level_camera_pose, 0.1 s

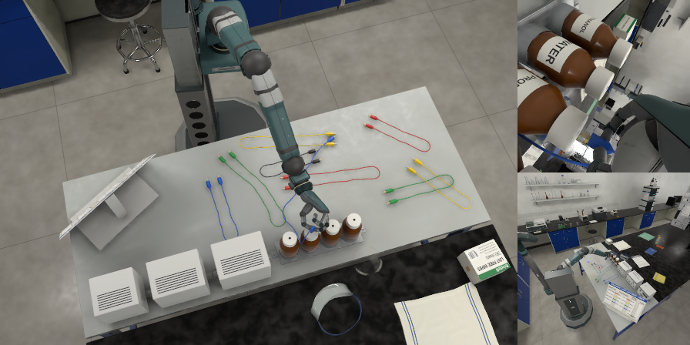R 132 1752 564, -23 30 -92, 97 2 -24, 2, tips 19 34 106, 19 57 108, 7 45 62. Base. Camera 1943, -3 91 41, 100 3 0
R533938391477530408597502476002t500500500i500500500m500500500 B500500500

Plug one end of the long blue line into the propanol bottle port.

R533939391476530408597502476000t501510495i501492496
